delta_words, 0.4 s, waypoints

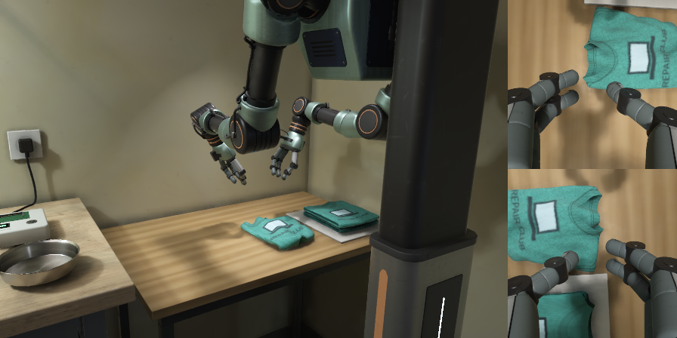R 94 345 1329, -35 92 -17, -52 -4 85, 28, tips 0 -23 145, 12 22 146, -12 22 147. L -44 346 1258, 42 87 25, 52 0 -85, 28, tips 0 23 145, 12 -22 147, -12 -22 146. Base. Camera 520, 0 24 97, 100 -1 0

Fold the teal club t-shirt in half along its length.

R right 1 down 91 tipaway 0 open 1t500500500i500500500m500500499 L down 91 tipaway 0 open 1t500500500i500499500m500500500 B500500500
